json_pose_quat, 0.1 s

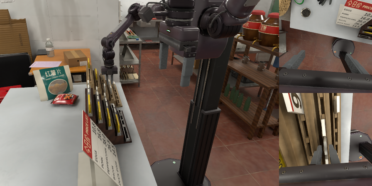R 389 -442 124, 0 0 -100, -99 11 0, 19. L 405 452 547, 0 0 -100, 0 -100 0, 110. Base. Camera 664 895 743, -31 -83 -46, -94 34 3
{"right": {"position": [0.389, -0.442, 0.124], "rotation": [0.001, 0.668, -0.745, 0.001], "gripper": 0.019}, "left": {"position": [0.405, 0.452, 0.547], "rotation": [0.000, 1.000, 0.000, -0.001], "gripper": 0.110}, "base": [0.000, 0.000, 0.000]}

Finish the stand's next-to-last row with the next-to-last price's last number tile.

{"right": {"position": [0.388, -0.442, 0.112]}}
